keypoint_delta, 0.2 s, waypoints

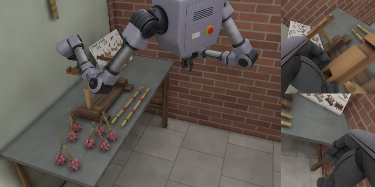R 291 920 1640, 0 100 0, -62 0 79, 34, tips 15 22 124, 23 71 125, 5 71 125, -13 71 122, -33 72 109. L -362 778 1392, 0 100 -1, -41 -1 -91, 30, tips 15 -24 124, 22 -69 126, 5 -69 125, -13 -68 122, -32 -67 109. Base. Camera 1121, -2 56 83, 100 3 0

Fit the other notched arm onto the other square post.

R500500500497500504503500497t500500500i500500500r500500500l500500500 L501522498507500515494500487t502471490i499516496m500509497r500504499l499502500 B500500500
